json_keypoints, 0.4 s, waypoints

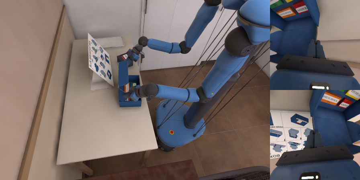R 586 -92 184, 57 42 -71, -60 80 0, 6. L 545 193 186, 67 -25 -70, 36 93 1, 6. Base. Camera 463 743 1002, 3 -59 -80, -100 -8 3
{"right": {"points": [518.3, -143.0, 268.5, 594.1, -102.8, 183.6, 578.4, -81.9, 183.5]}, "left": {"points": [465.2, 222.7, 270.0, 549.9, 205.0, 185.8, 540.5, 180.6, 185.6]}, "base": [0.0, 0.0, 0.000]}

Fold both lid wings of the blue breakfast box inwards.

{"right": {"points": [495.4, -106.7, 265.4, 580.3, -86.2, 182.6, 573.3, -67.4, 182.5]}, "left": {"points": [453.3, 182.0, 265.8, 540.6, 186.6, 182.9, 539.3, 166.7, 182.9]}}
